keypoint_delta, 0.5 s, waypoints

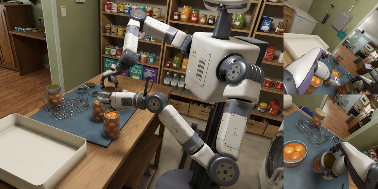R -136 487 1002, 0 100 0, -86 0 50, 82, tips 15 -2 124, 24 95 125, 6 95 125, -10 40 66, -21 39 59. L -96 396 775, -46 26 85, 88 0 48, 95, tips 15 9 124, 21 -101 126, 4 -102 126, -13 -103 122, -28 -101 104. Base. Camera 623, 4 45 89, 100 -8 0

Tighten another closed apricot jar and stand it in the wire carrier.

R500500500508500597492499403i500500500m500500500r500500500l501500500 L500500501496500497504500501t500500500i500499500m500500500r500500500l500500500 B500500500
